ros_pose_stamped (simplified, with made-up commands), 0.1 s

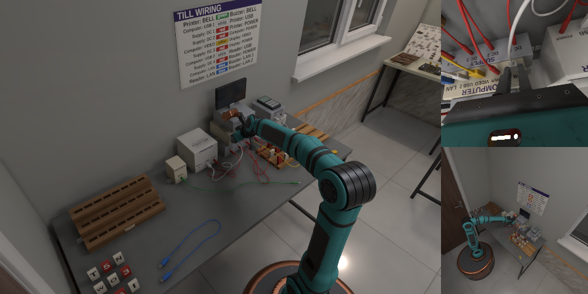R 751 22 912, 61 18 -78, -29 96 -1, 16. Camera -261 519 1807, 71 -29 -64, -38 -93 0
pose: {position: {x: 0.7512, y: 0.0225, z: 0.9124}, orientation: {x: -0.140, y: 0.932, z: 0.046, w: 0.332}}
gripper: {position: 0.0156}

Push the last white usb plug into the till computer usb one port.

pose: {position: {x: 0.7508, y: 0.0219, z: 0.9130}, orientation: {x: -0.140, y: 0.932, z: 0.046, w: 0.332}}
gripper: {position: 0.0266}
